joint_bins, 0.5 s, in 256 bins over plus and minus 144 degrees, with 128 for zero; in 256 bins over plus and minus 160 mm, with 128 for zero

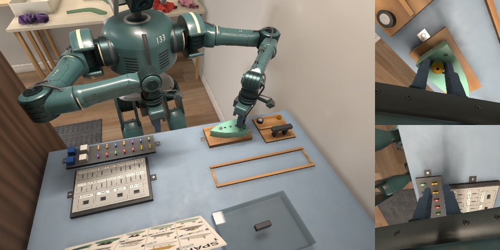R joints 97 25 -86 113 -81 94 -1, 359 -42 151, -1 -1 -100, 100 0 -1, 23. L joints 85 70 -88 117 87 -88 82, 394 304 73, 0 -1 -100, 56 -83 1, 29. Torso joints 376. Base. Camera 893 -123 743, -63 24 -74, 35 94 0

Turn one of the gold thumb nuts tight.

128 128 128 128 128 128 128 53 127 128 129 128 127 128 164 67 130 128 128 128
